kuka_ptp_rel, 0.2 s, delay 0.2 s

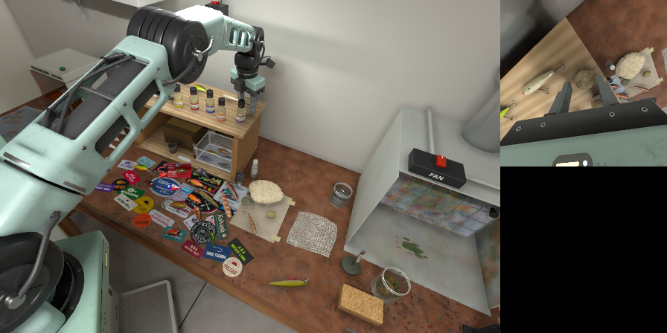R joints -45 65 2 45 -4 64 22, 730 383 261, 9 5 -99, 42 -91 0, 46. Torso joints 922. Camera 440 -314 740, 30 63 -72, 94 -34 9

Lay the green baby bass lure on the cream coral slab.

PTP_REL {A1 3.95, A2 -0.64, A3 1.55, A4 1.20, A5 -0.57, A6 -0.48, A7 -8.65}
